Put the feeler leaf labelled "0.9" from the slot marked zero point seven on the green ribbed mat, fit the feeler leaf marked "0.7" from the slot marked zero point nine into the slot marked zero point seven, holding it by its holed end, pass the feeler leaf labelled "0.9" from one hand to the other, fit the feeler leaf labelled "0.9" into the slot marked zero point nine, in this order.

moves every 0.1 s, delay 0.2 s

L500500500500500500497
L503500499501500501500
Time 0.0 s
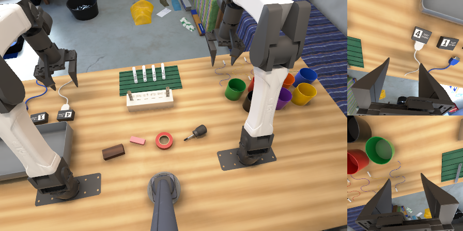C560 R548632384500600498402500482075 L402634357501600498402501482075

L507499498503501503490
L515498495505503507500
L524496494508504510490
L530495493511505512500
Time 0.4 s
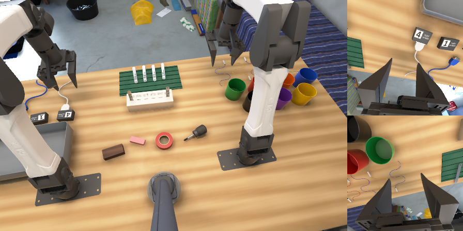C560 R548632384500600498402500482075 L404634356498600500402498483062

L532494492514504512490
L533495491515504512500
L533496491516504510492
L533497491516503508500
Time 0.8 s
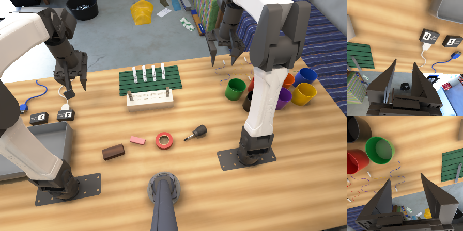C560 R548632384500600498402500482075 L416632353484597516402485488042

L533498490517503507500
L533498490518503505500
L534498490519503503500
L533498491519502501500
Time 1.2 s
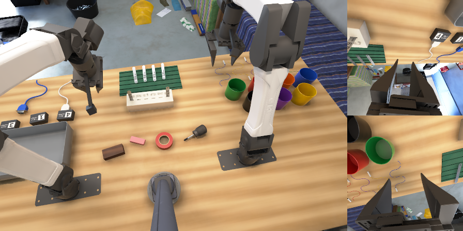C560 R548632384500600498402500482075 L430631350475589538403477489034

L533500491519502499500
L531501491519502497500
L531501491518502496500
L531501492518503494500
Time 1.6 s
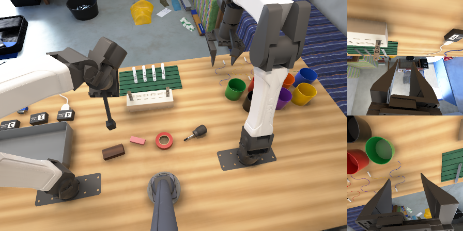C560 R548632384500600498402500482075 L443631347477576560403480487034

L530502493517503493500
L525504495514502494500
L519505499511501495500
L511505502507500496500
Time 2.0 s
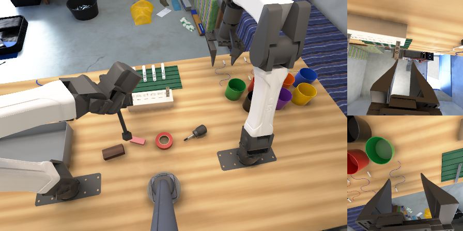C560 R548632384500600498402500482075 L455632344485561578401491488034

L504505504
L501504504
hold
hold
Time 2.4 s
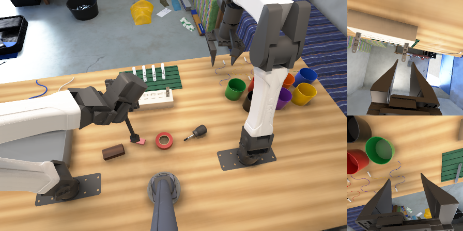C560 R548632384500600498402500482075 L459634345488556582401497488034

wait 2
L499504502
L499506505500500501500
L498508508500501501500
L497509510500501501497
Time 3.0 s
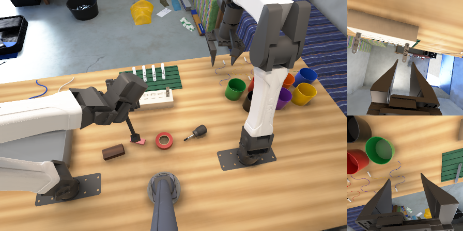C560 R548632384500600498402500482075 L459634346488555582401497488034

L497510513
L498510513499500501496
L498510513
L498509510
